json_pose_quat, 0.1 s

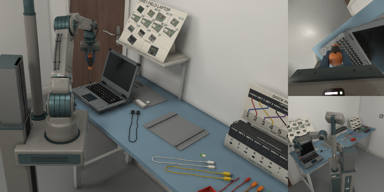R 157 598 204, 1 4 -100, 100 7 1, 31. Base. Camera 261 -1290 1013, 11 87 -48, 99 -9 8
{"arm": {"position": [0.157, 0.598, 0.204], "rotation": [0.011, -0.683, -0.730, -0.020], "gripper": 0.031}, "base": [0.000, 0.000, 0.000]}

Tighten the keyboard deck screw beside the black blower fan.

{"arm": {"position": [0.158, 0.599, 0.208], "rotation": [0.012, -0.655, -0.755, -0.017], "gripper": 0.022}}
